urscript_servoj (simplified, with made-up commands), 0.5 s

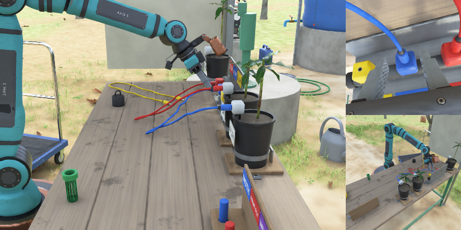R joints -15 2 107 -16 37 27, 772 154 101, 57 -2 -82, 3 100 0, 45. Camera 613 -1231 495, 2 94 -35, 100 -2 -1
servoj([-0.2650, 0.0424, 1.8757, -0.2790, 0.6544, 0.4710])
rq_move(150)

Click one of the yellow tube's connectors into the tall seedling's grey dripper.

servoj([-0.5314, -0.0324, 1.9501, -0.6460, 1.0478, 1.4427])
